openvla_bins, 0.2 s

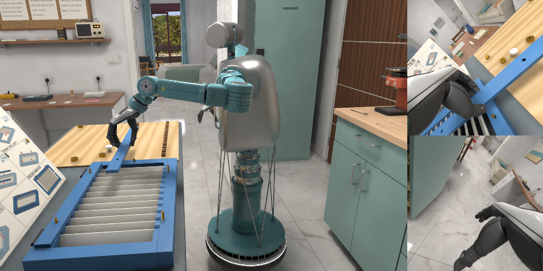R 32 -98 1931, 10 94 32, -99 5 16, 96, tips 15 -12 123, 21 106 124, 4 106 125. L -273 25 1003, 2 94 33, 100 -4 5, 29, tips 15 -25 125, 22 -68 126, 4 -69 125. Base. Camera 1340, -2 -94 -33

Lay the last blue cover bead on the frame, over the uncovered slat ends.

128 128 128 128 128 128 255 128 128 128 128 128 128 128 128 128 150 137 98 128 128 128 37 128 128 128 128 128 128 128 128 128 128 128 128
